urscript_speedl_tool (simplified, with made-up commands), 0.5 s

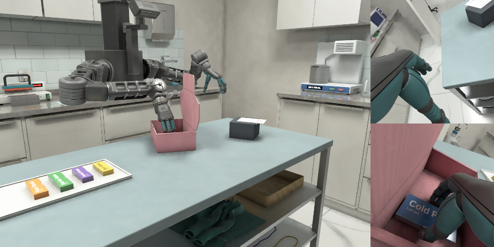R -60 333 1155, 17 98 3, 21 0 -98, 62, tips 15 8 124, 21 85 126, 4 85 125, -12 85 122. L 166 201 1623, 0 100 0, -89 0 46, 96, tips 15 12 123, 21 -106 124, 4 -106 125, -13 -107 122. Base. Camera 356, 0 24 97, 100 1 0

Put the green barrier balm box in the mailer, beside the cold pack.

right: speedl(in_tool([-0.004, 0.030, -0.146, -0.03, 0.00, 0.07]), a=5)
right: rq_move(118)
right: set_thumb([0.000, 0.011, 0.000])
right: set_index([0.000, -0.008, 0.000])
right: set_middle([0.000, -0.011, 0.000])
right: set_ring([0.000, -0.011, 0.000])
left: speedl(in_tool([0.000, 0.000, 0.000, 0.00, 0.00, 0.00]), a=5)
left: rq_move(0)
left: set_thumb([0.000, 0.000, 0.000])
left: set_index([0.000, 0.000, 0.000])
left: set_middle([0.000, 0.000, 0.000])
left: set_ring([0.000, 0.000, 0.000])
set_base([0.000, 0.000, 0.000])
